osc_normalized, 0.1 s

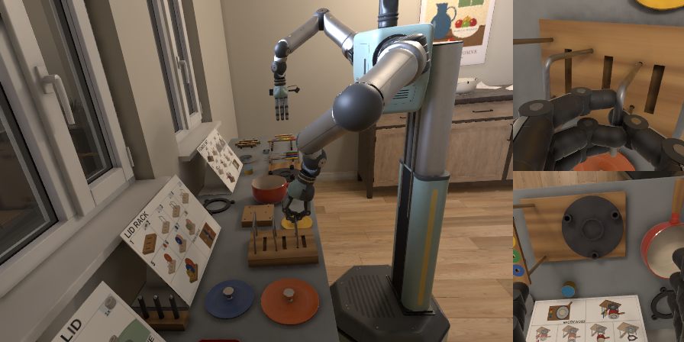R 439 -370 377, 0 0 -100, 0 100 0, 126, tips 0 -75 145, 23 74 147, 0 74 147, -23 74 147. L 426 254 138, 39 1 -92, -92 -3 -39, 0, tips 0 18 144, 23 6 135, 0 13 119, -23 6 135. Base. Camera 413 1145 686, 12 -92 -37, -99 -8 -11

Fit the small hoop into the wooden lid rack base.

[0.000, 0.000, 0.000, 0.000, 0.000, 0.000, -1.00, 0.000, 0.000, 0.000, 0.000, 0.000, 0.000, 0.000, 0.000, 0.000, 0.000, 0.000, 0.000, 0.001, 0.003, -0.014, 0.000, 0.000, 0.000, 1.00, 0.000, 0.000, 0.000, 0.000, 0.000, 0.000, 0.000, 0.000, 0.000, 0.000, 0.000, 0.000, 0.000, 0.000, 0.000]
